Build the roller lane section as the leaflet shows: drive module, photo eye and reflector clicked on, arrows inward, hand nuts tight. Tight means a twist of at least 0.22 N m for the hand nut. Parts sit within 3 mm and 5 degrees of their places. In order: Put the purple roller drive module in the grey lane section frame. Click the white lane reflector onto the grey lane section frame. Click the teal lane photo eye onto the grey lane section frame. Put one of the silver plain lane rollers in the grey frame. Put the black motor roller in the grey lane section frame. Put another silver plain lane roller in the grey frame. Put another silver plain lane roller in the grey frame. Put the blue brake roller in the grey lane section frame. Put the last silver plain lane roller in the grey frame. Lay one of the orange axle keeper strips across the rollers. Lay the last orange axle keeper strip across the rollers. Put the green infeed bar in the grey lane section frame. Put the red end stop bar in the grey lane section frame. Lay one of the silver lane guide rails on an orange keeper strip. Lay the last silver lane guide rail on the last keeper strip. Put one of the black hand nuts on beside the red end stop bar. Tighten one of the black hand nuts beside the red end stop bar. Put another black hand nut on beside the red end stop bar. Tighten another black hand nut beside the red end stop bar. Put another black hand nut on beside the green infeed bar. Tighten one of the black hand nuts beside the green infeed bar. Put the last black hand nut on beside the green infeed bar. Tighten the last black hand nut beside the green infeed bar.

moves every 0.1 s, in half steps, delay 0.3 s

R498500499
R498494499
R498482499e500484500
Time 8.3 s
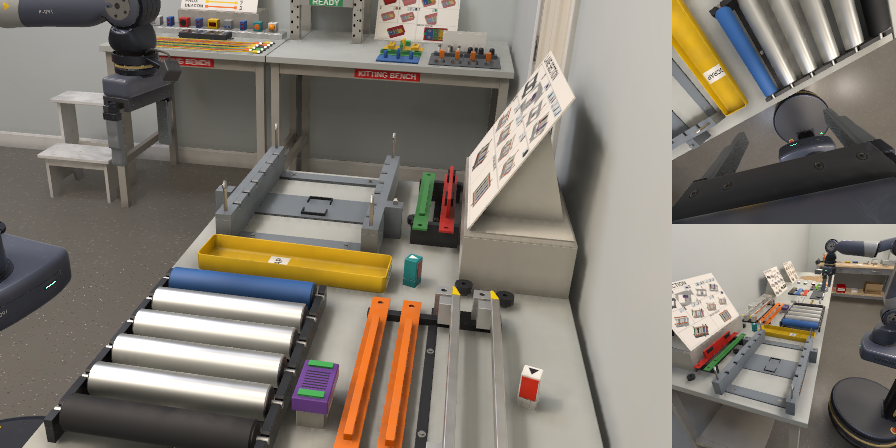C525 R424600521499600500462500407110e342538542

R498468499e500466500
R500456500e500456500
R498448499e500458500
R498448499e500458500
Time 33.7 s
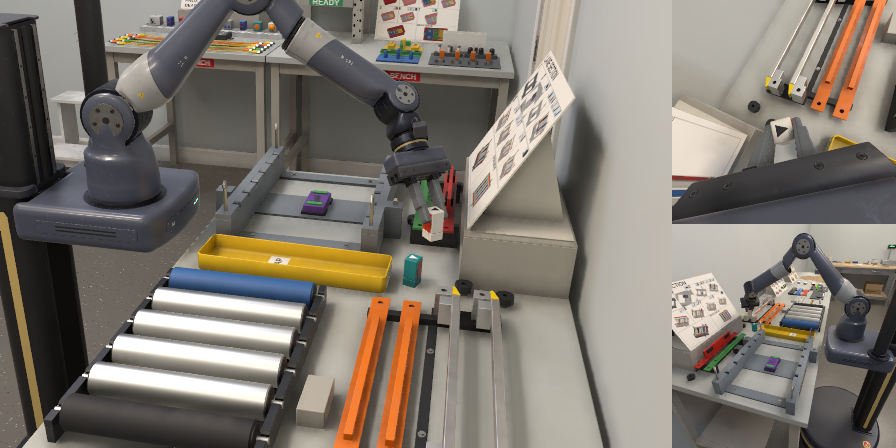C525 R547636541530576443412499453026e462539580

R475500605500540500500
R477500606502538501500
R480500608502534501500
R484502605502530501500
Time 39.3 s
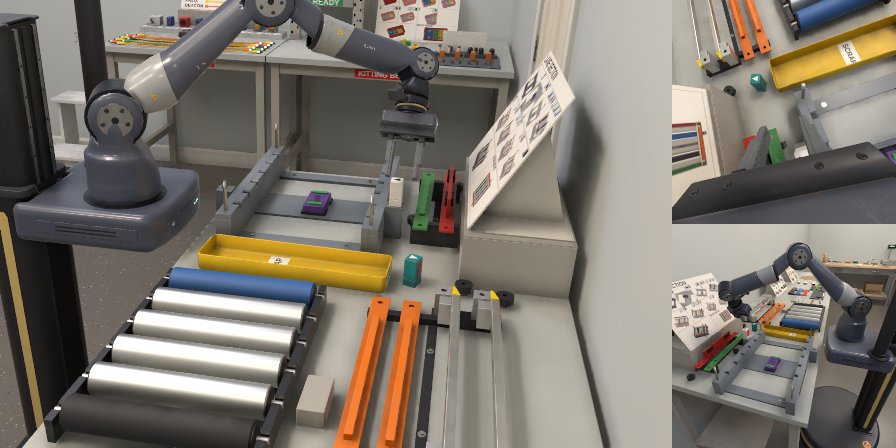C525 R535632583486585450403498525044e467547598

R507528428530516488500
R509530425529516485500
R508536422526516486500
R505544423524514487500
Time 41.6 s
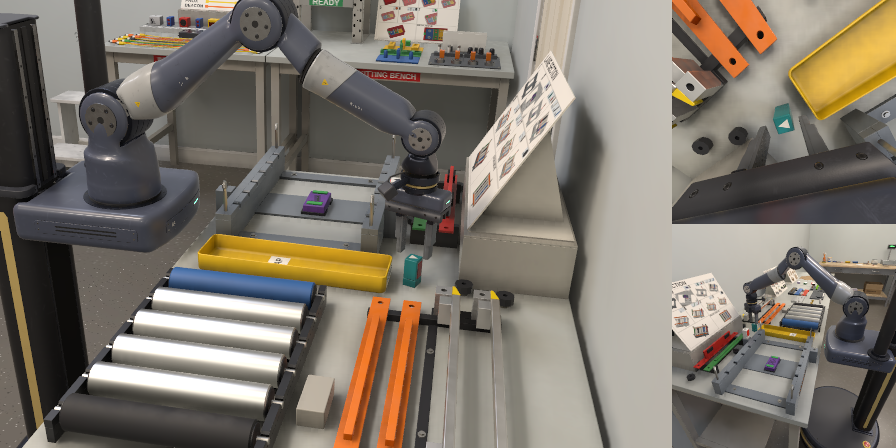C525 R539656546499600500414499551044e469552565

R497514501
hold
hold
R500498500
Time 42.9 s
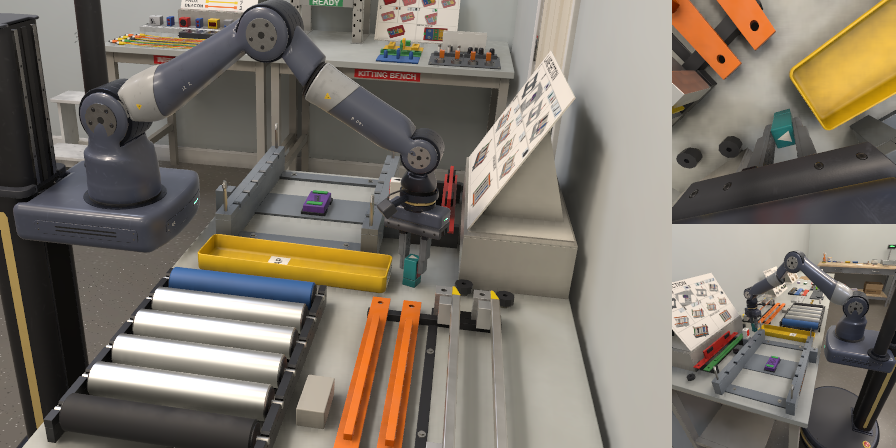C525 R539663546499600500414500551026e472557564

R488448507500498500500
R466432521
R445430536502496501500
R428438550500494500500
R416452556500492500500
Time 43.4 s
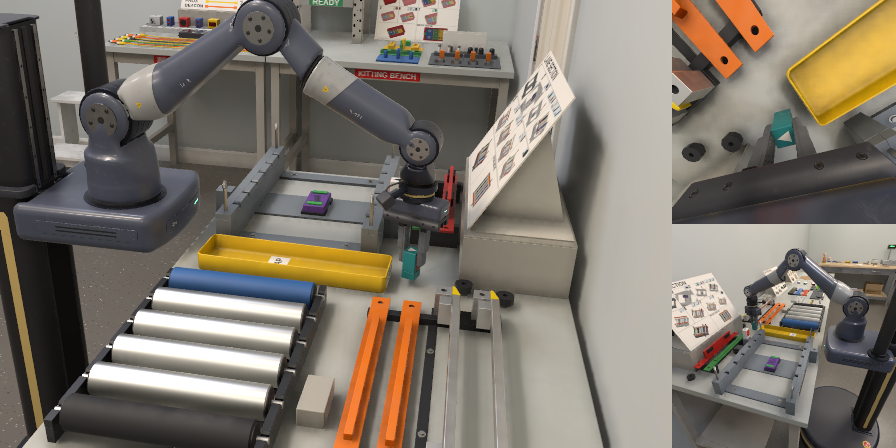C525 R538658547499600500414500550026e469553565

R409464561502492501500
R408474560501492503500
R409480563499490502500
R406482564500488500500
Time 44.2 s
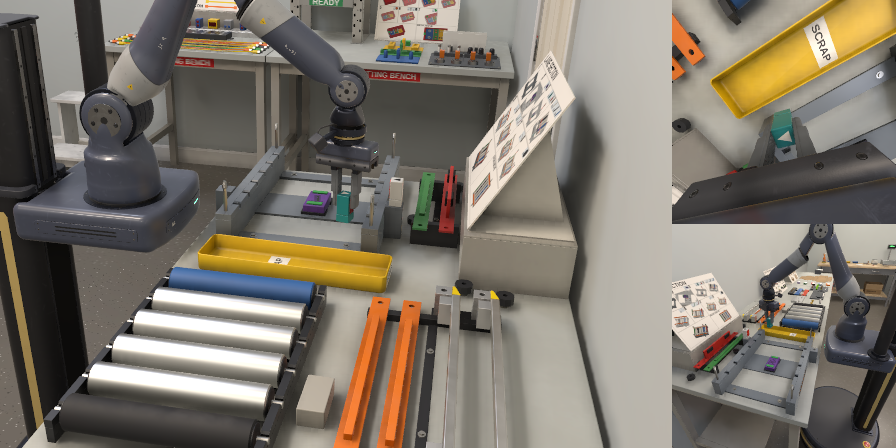C525 R504640570500600499408500540026e443524579

R406484564501488503500
R407484562502488501500
R407484562502490501500
R408486565502490501500
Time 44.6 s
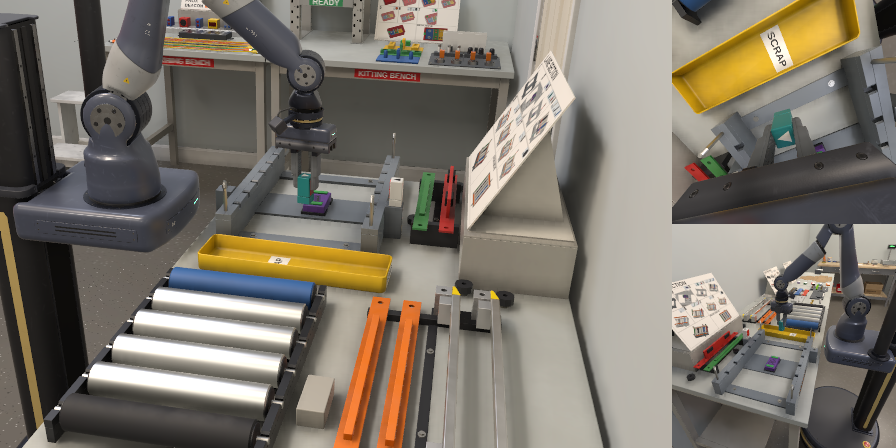C525 R484637584500600499405500532026e427516585

R408488565502490501500
R408492565501490503500
R412500560501492503500
R421508556502494501500
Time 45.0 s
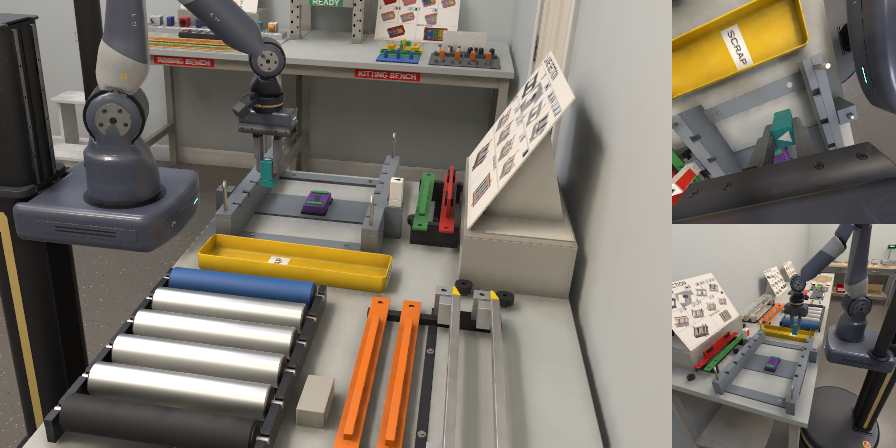C525 R464634598500600499403500524026e410511588

R440518543502496501500
R463526527
R483520512
R496506503502500501500
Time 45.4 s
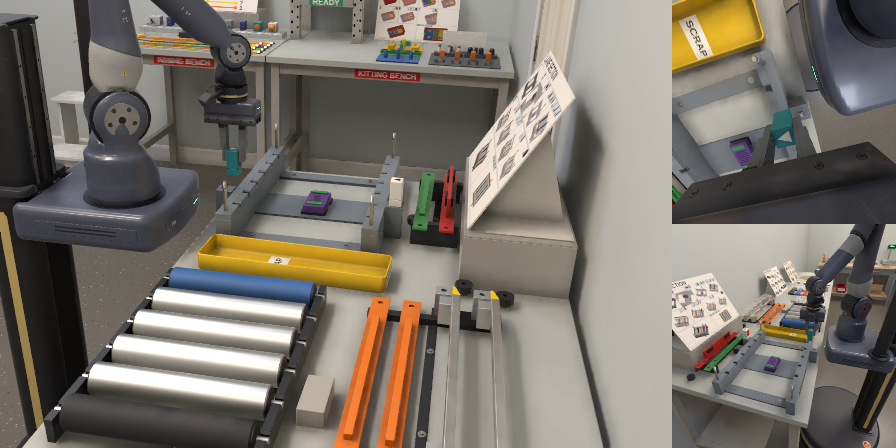C525 R447633610500600499402500519026e397510587

hold
hold
hold
hold
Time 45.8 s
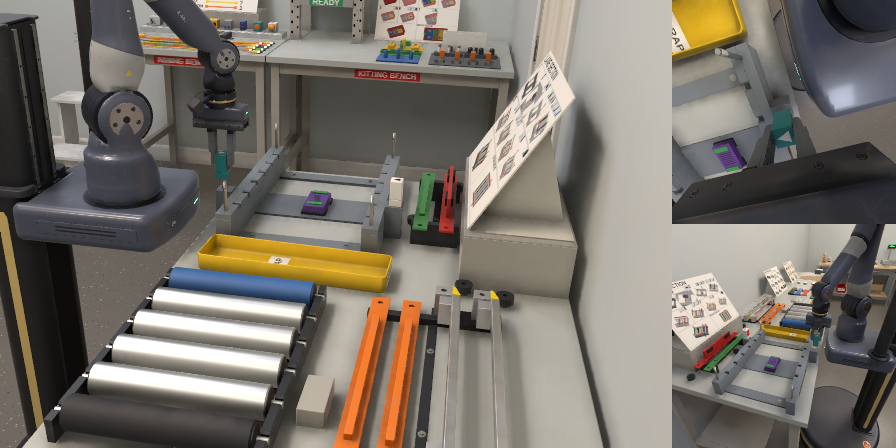C525 R440638615499600499401499517026e399510588

hold
R501500498
hold
R501500498
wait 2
R502508501
R501518503
R501522503
R500520500
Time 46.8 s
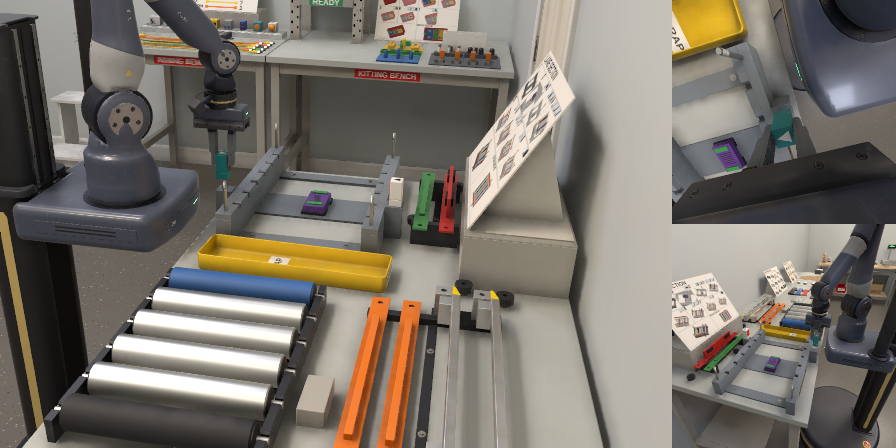C525 R440638615499600500401499517026e399510588

R500512500
hold
R499500497
hold
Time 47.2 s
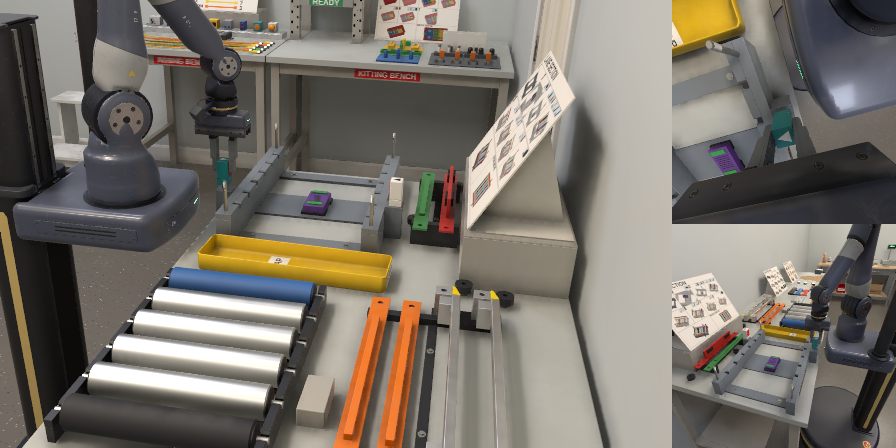C525 R441642615499600500401499517026e405511592

hold
R500510500
R500520500
R499524497
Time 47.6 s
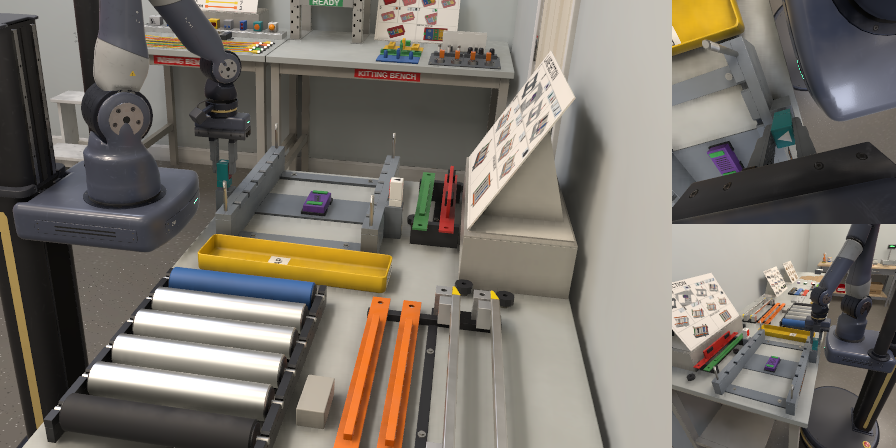C525 R441643615499600500401499517026e405511592

R498524499
hold
R498526499500498500500
hold
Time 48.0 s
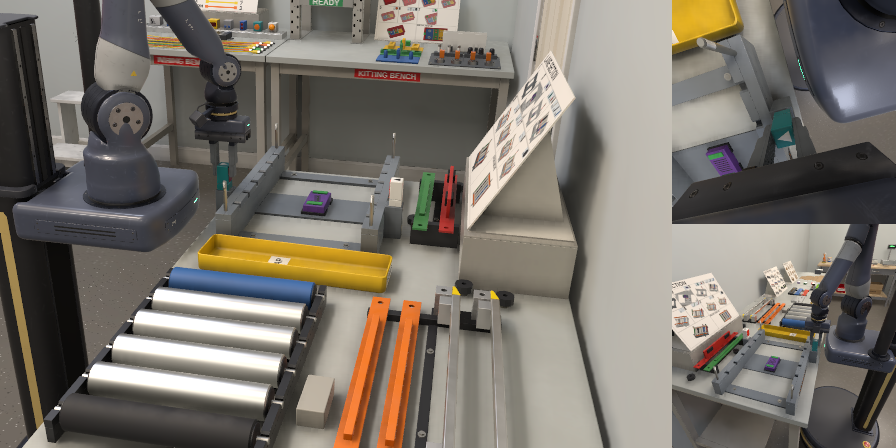C525 R441644615500600500401500517026e408511594

hold
R498510499
R498498499
R498496499
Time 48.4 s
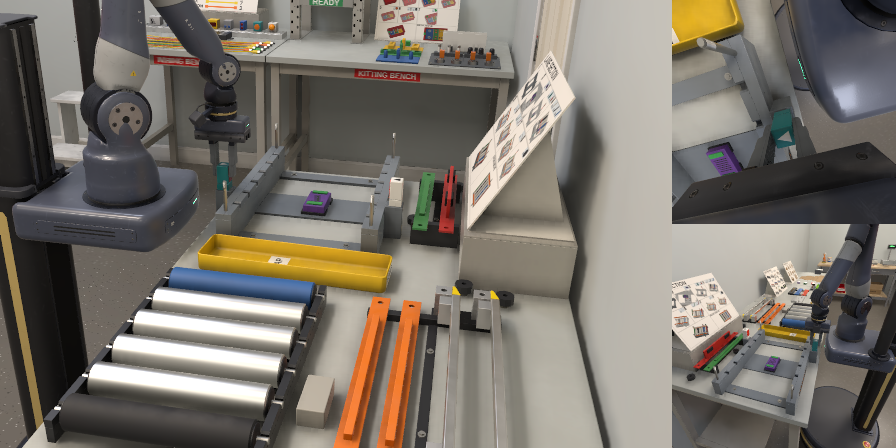C525 R441644615500600499401500517026e407511594

hold
hold
R498496499499500502534
hold
hold
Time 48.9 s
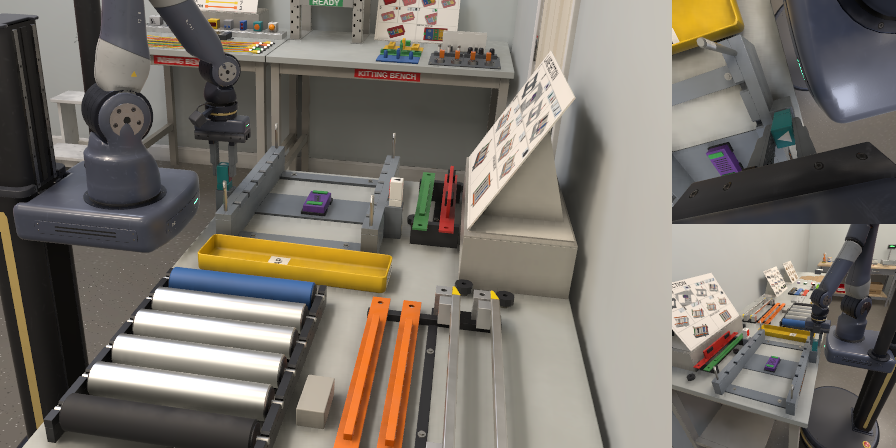C525 R441644615500600499401500517026e407511593

R501498498
hold
hold
hold
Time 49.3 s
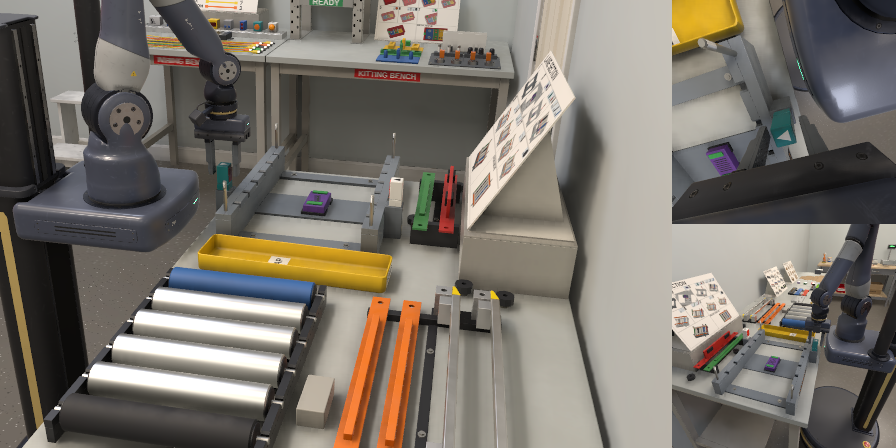C525 R441644615500600499401500517049e407511593

hold
R499486497
R500464496
R501444483501504498500
R505430460500510500500
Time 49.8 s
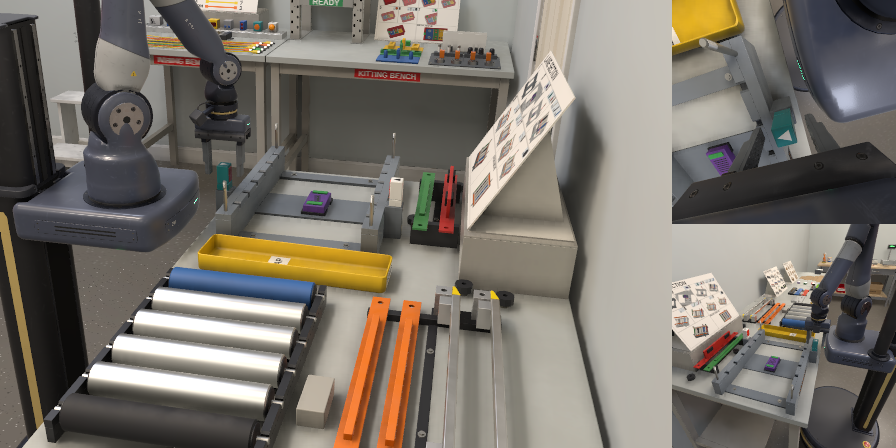C525 R441644615499600499401499517060e407511593

R511442430500522500500
R518474400500534500500
R520502381499542502500
R520514377497548501500
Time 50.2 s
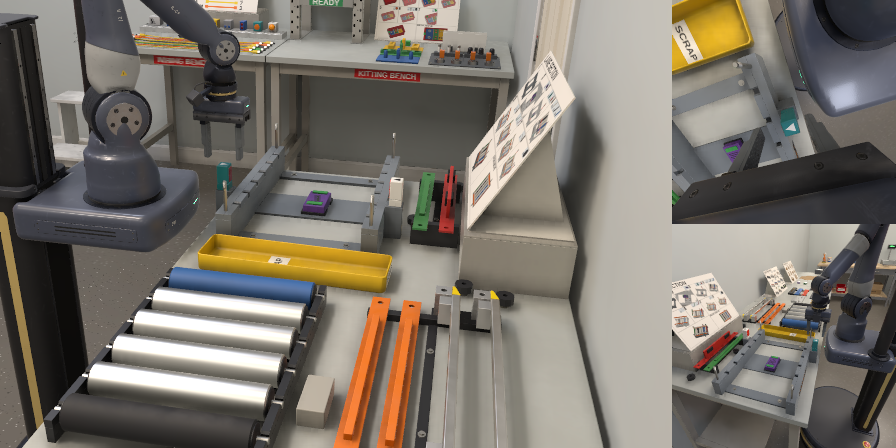C525 R442631609500600499402500522060e393510584

R519520374498552499500
R520522372498556499500
R522520373496558500500
R519520374496558500500
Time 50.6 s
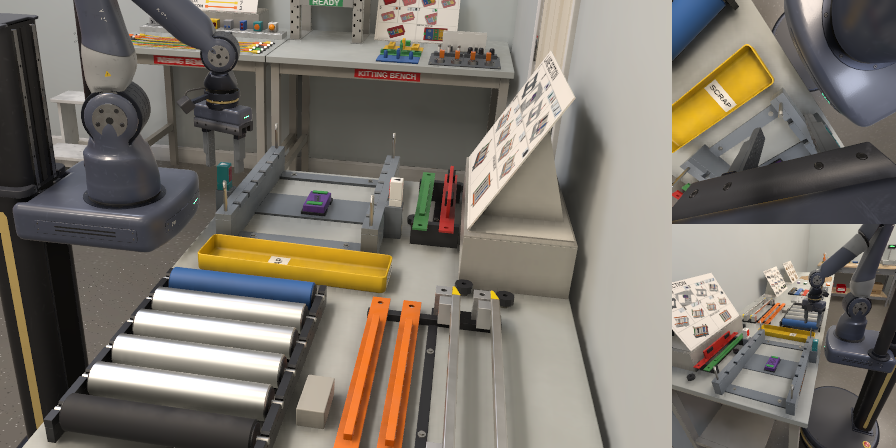C525 R446631585499600500415499552060e388510585

R518520376498558499500
R519520374497560501500
R519522374497560501500
R518522376497556501500
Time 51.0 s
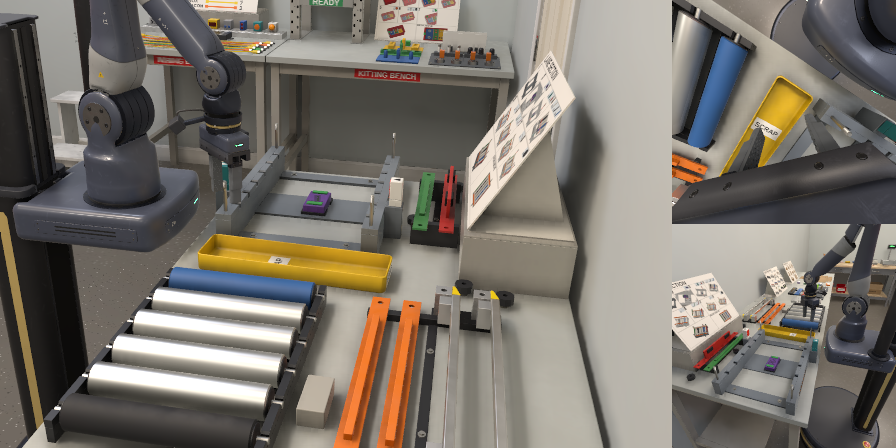C525 R450635559499600501444499583060e401510583

R518524376498552499500
R520528377496550498500
R517534389497542501500
R514538400497534501500
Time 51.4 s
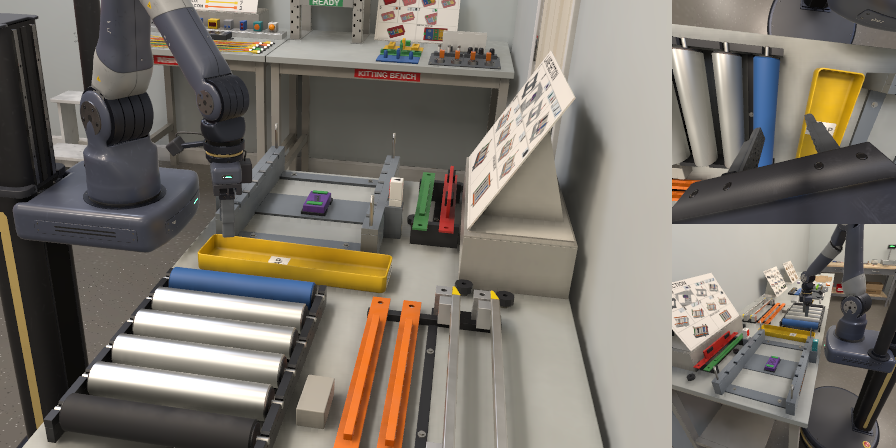C525 R454639536499600501478499598060e414514569

R511540425498524499500
R508540451498514499500
R503532475498506499500
hold
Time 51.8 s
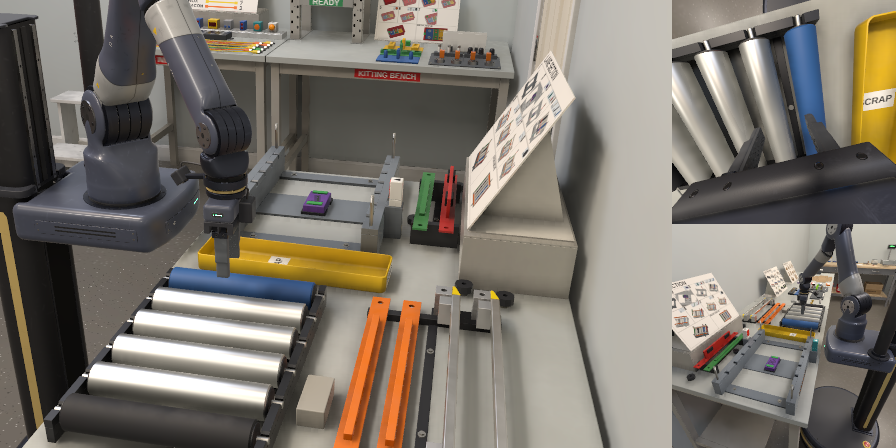C525 R458647510499600500512500599060e423521552

hold
R500500500
hold
R499508502
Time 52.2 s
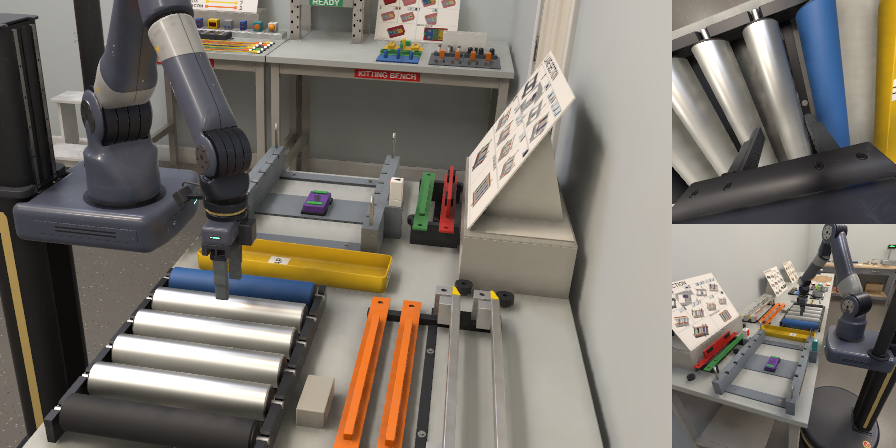C525 R458652505500600500516500599060e427526545

R498522508502500501500
R498536510
R497546505
R497546501
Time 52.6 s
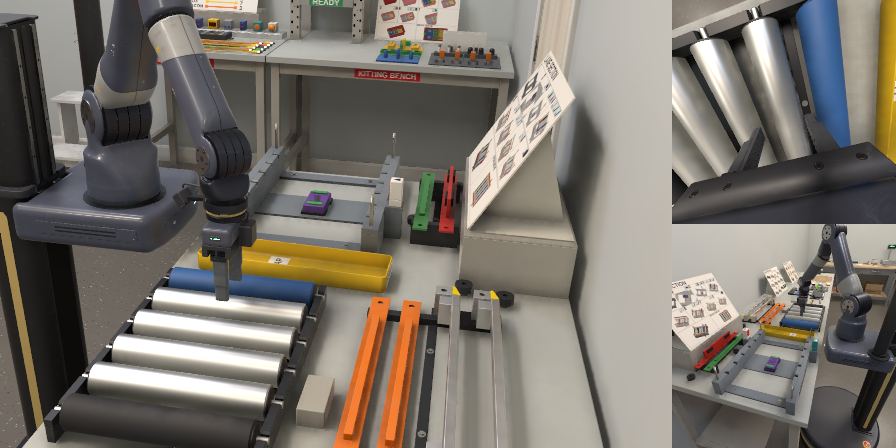C525 R458653505500600500516500599060e427526545

R498542499
R500528500
hold
hold
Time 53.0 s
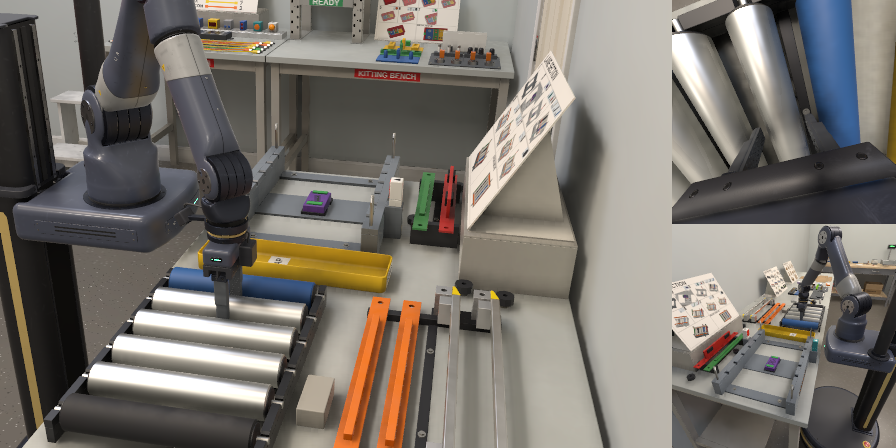C525 R458662506499600501516499599060e431531540

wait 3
R496498503
hold
hold
R500500500
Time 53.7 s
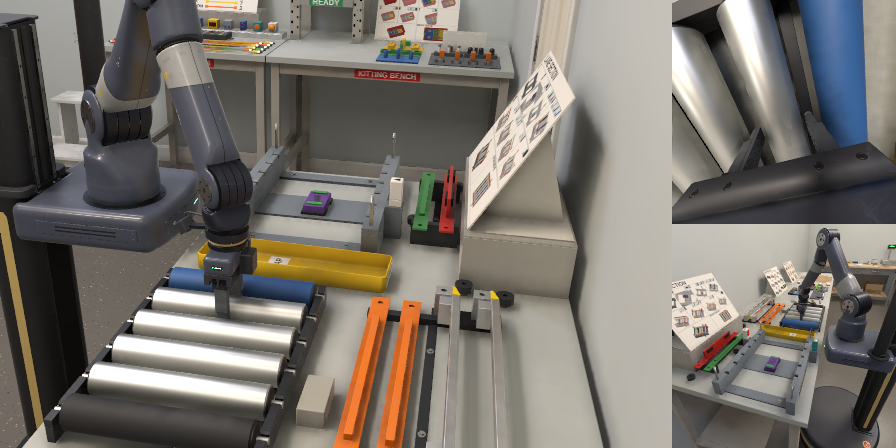C525 R458665506499600501516499599060e433533538

hold
R500500500500500500460
R499500502500500500460
R499500502500500500460
R499498502500500500490
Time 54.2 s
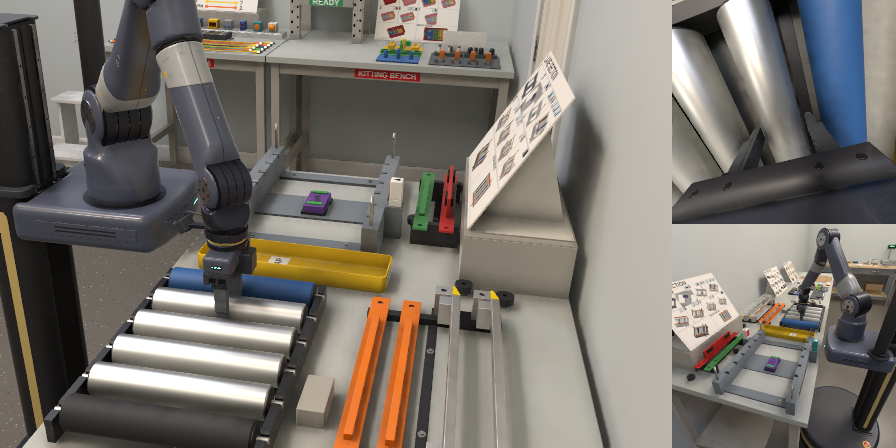C525 R458665506499600501516499599059e432533538

R499494502500500500490
R499474502500500500490
R500448504
R505424518500494500500
R509408537500486500500
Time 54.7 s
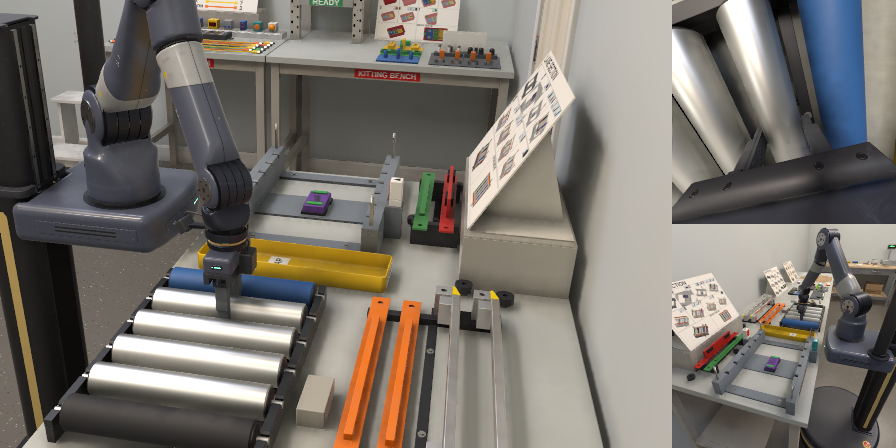C525 R458665507499600501516499599050e432533538

R515414567500474500500
R522430594501464498500
R527452612501452498500
R529470617500446500500
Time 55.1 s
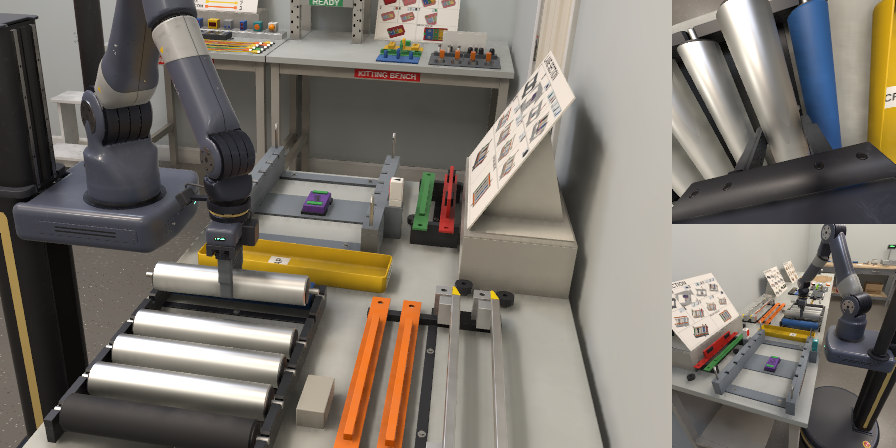C525 R459651510499600501511499599050e427524548

R528484619500440500500
R529492622501436498500
R529496622503432499500
R530496620502430501500
